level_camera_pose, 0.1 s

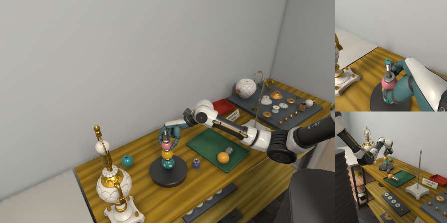R -42 675 706, -36 81 -47, -80 0 60, 37, tips 15 20 124, 24 72 125, 6 71 125, -10 41 63, -22 39 58. Base. Camera 855, -3 58 82, 100 6 0
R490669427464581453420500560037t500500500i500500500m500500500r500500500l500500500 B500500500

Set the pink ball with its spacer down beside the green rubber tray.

R490668427464581453420500560022t501517496i499489498m500491498r500500497l501500498
